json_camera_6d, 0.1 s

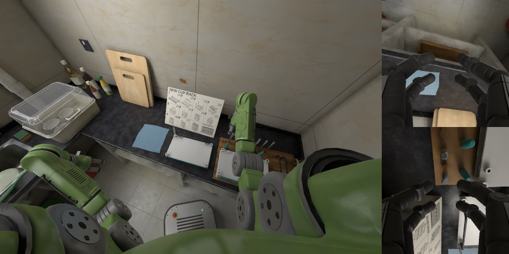R 269 20 822, -1 59 81, -29 77 -56, 34, tips 18 -25 146, 18 25 147, -18 24 146, -18 -24 146. L -487 201 658, 2 38 92, -99 -9 6, 32, tips 18 24 146, 18 -24 147, -18 -24 147, -18 24 147. Base. Camera 858, 0 -58 -81
{"right": {"position": [0.269, 0.020, 0.822], "rotation": [0.958, 0.236, -0.164, -0.287, 0.775, -0.563], "gripper": 0.034, "thumb": [0.018, -0.025, 0.146], "index": [0.018, 0.025, 0.147], "middle": [-0.018, 0.024, 0.146], "ring": [-0.018, -0.024, 0.146]}, "left": {"position": [-0.487, 0.201, 0.658], "rotation": [-0.105, 0.919, -0.380, -0.994, -0.087, 0.063], "gripper": 0.032, "thumb": [0.018, 0.024, 0.146], "index": [0.018, -0.024, 0.147], "middle": [-0.018, -0.024, 0.147], "ring": [-0.018, 0.024, 0.147]}, "base": [0.000, 0.000, 0.000]}

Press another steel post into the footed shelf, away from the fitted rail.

{"right": {"position": [0.267, 0.026, 0.833], "rotation": [0.960, 0.224, -0.166, -0.279, 0.777, -0.564], "gripper": 0.025, "thumb": [0.019, -0.021, 0.146], "index": [0.018, 0.020, 0.147], "middle": [-0.018, 0.019, 0.146], "ring": [-0.018, -0.019, 0.146]}, "left": {"position": [-0.487, 0.201, 0.658], "rotation": [-0.105, 0.919, -0.380, -0.994, -0.087, 0.064], "gripper": 0.032, "thumb": [0.018, 0.024, 0.147], "index": [0.018, -0.024, 0.147], "middle": [-0.018, -0.024, 0.147], "ring": [-0.018, 0.024, 0.147]}, "base": [0.000, 0.000, 0.000]}
